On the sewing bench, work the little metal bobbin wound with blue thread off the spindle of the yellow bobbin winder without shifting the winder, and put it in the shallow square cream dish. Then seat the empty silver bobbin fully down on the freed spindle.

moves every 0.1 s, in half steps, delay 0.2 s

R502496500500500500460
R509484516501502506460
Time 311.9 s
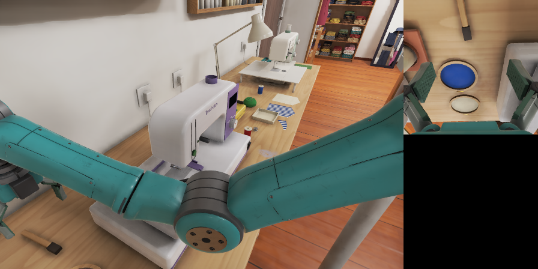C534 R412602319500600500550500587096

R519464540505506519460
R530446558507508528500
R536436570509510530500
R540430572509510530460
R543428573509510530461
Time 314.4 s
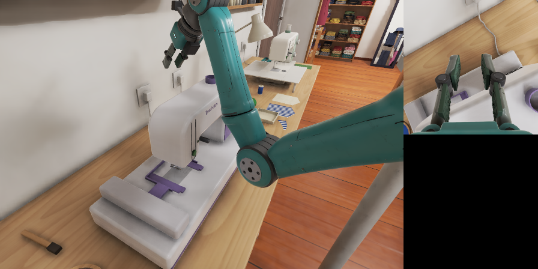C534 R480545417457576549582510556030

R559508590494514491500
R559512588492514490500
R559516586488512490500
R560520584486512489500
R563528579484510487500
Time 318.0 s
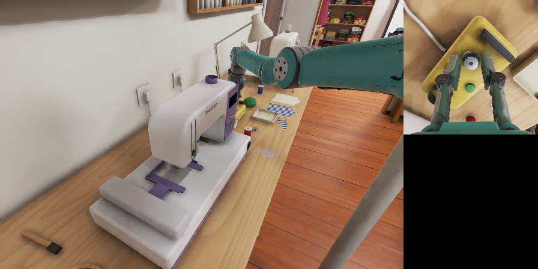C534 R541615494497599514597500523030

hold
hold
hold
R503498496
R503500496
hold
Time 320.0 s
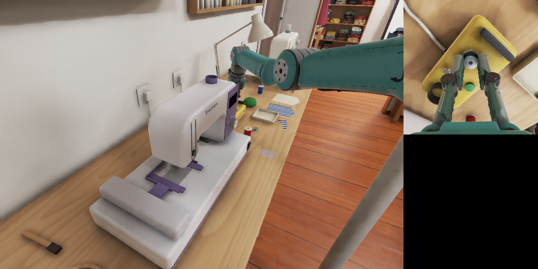C534 R541614494497599514597500523019

R536468492500506500500
R568476486500512502500
R588488484500514502500
R597496483500516500500
R597506483498518498500
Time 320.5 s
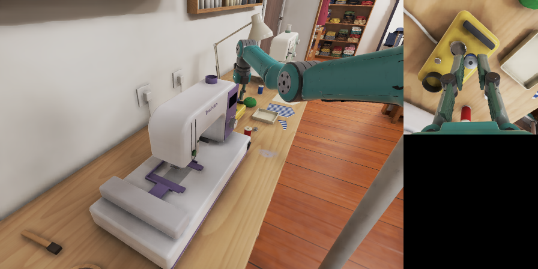C534 R549607493497599514598500519019

R595518483498518500500
R586536485500512500500
R574552487
R553554489
R534546490
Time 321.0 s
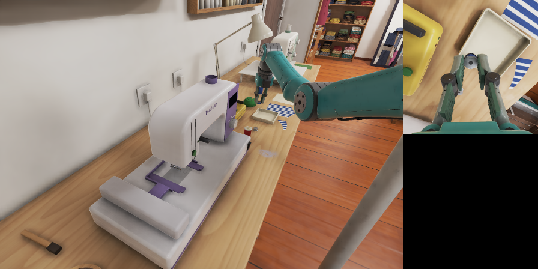C534 R575612489499599514600501504019

R517524495
R507506497
hold
hold
R498514498
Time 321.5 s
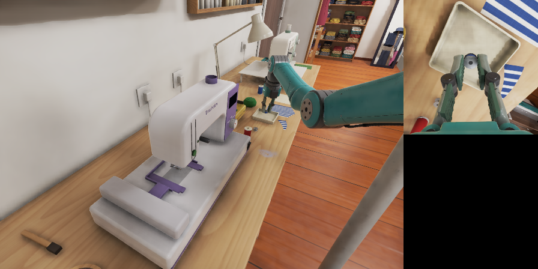C534 R583622488499599514600500504019

R498532500
R498528498
R500514498
R500506498
hold
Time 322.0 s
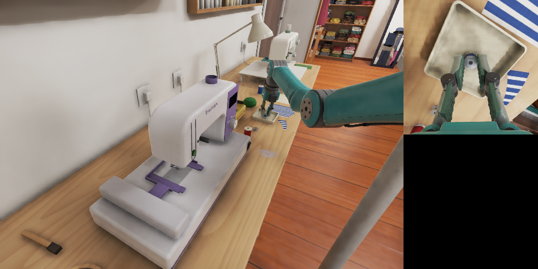C534 R583627488499599514600500504019

hold
R500496498500500500511
hold
hold
hold
hold
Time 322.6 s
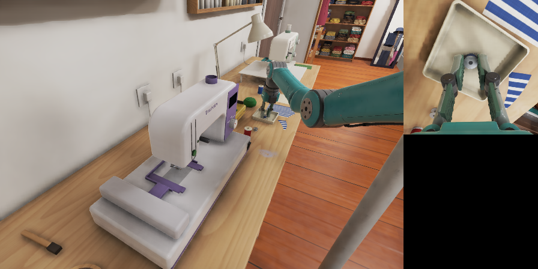C534 R583629488499599514600500504022

hold
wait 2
R500468498
R499436496
R493420484
R485420471
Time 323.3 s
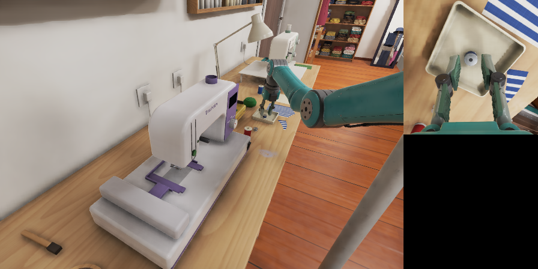C534 R583624488499599514600500504030

R471442450500496500500
R456468429500490500500
R450488418498490500500
R450500418498490500500
R453520422498490500500
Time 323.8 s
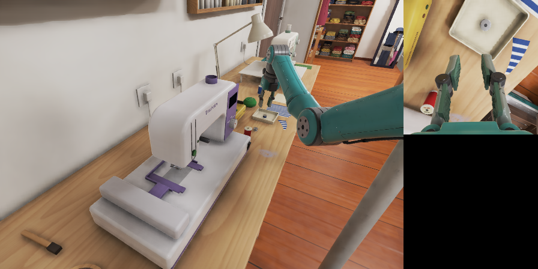C534 R575609475499599515600500508030

R458536431498492502500
R472548454
R486552477498498500500
R496532491
hold
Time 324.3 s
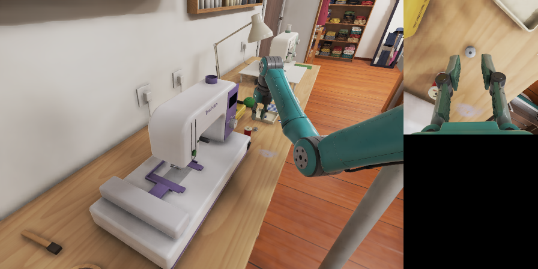C534 R565618459498599514599500515030

hold
R505516497
R505536497
R503538496
R502530498
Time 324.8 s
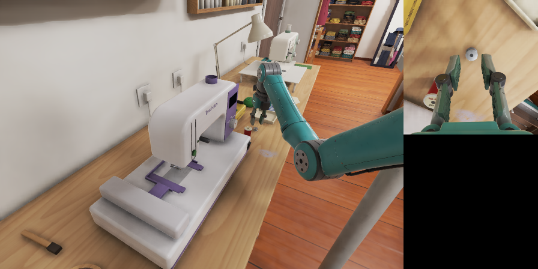C534 R565624458498599513599500515030

R502518498
hold
hold
hold
R500496498502500500470
hold
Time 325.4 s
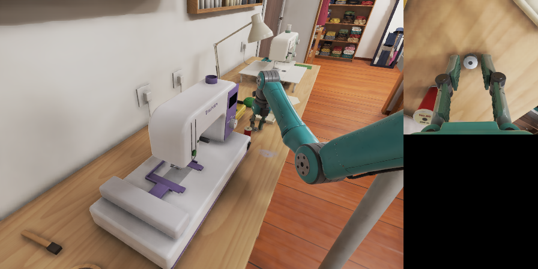C534 R565629458498599513599500515030

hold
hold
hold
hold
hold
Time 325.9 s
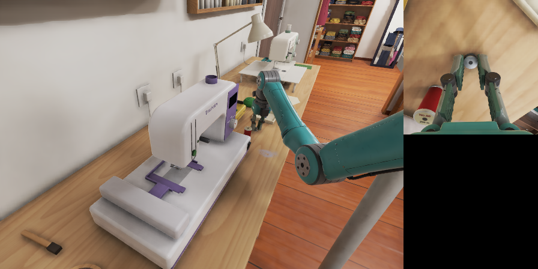C534 R565629458498599514599500515019

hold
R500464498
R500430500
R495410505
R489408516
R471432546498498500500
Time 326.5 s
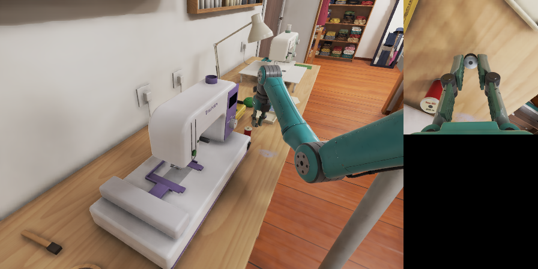C534 R565622458498599515599500515020

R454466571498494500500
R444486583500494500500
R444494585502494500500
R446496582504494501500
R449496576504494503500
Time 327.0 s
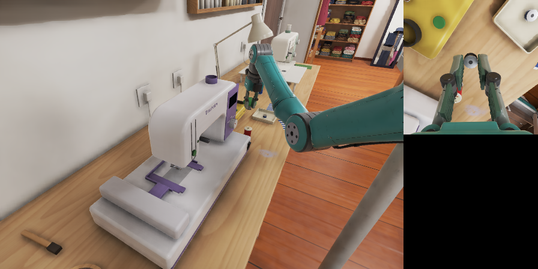C534 R555608473498599512598500518020

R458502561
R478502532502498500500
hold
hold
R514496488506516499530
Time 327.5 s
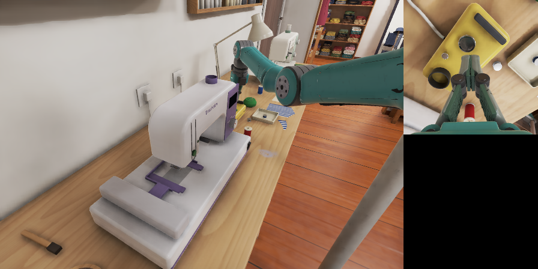C534 R543608491497599512598500522000

R531496477513534498500
R543500467519544497500
R549500464523550496500
R547504466523554496500
R540512471523554498500
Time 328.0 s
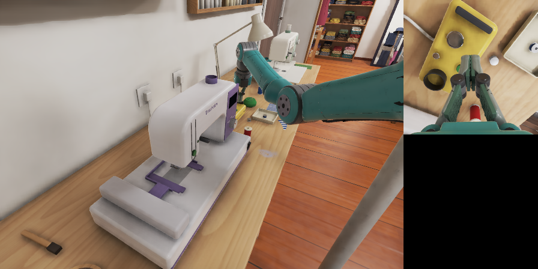C534 R549608487502598521600498501004

R535532474519544497500
R531552477513532496500
R519556485509520498500
R507546493504512499500
R503526496
